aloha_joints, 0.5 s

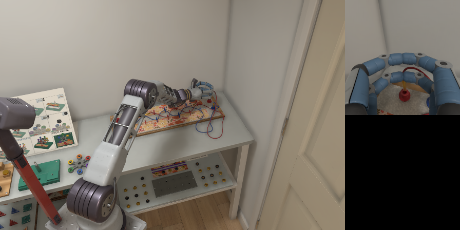R joints -8 63 73 51 -47 56, 1195 -14 108, 88 -45 -17, -46 -89 1, 0, tips 18 -4 131, 18 5 131, -18 6 132, -18 -5 132. Torso joints 376. Camera -12 -548 1082, 62 41 -66, 51 -86 -5
[-0.144, 1.102, 1.267, 0.894, -0.823, 0.978, 0.00, 0.018, -0.004, 0.131, 0.018, 0.005, 0.131, -0.018, 0.006, 0.132, -0.018, -0.005, 0.132, 0.376]

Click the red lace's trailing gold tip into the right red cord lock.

[-0.141, 1.129, 1.243, 0.888, -0.823, 0.983, 0.00, 0.018, 0.016, 0.112, 0.018, -0.028, 0.100, -0.018, -0.026, 0.101, -0.018, 0.027, 0.100, 0.376]
